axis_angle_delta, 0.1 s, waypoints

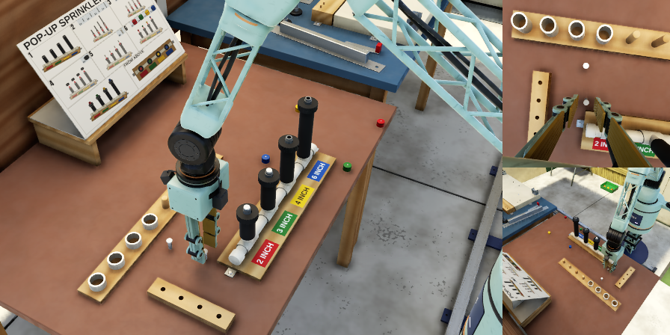R 742 144 50, 0 0 -100, 0 -100 0, 41. Camera 251 834 1109, 34 -64 -69, -88 -47 0

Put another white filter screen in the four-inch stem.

position: 0.0 0.0 0.1; rotation: -0.39 0.19 -0.90 0.6; gripper: 1.2
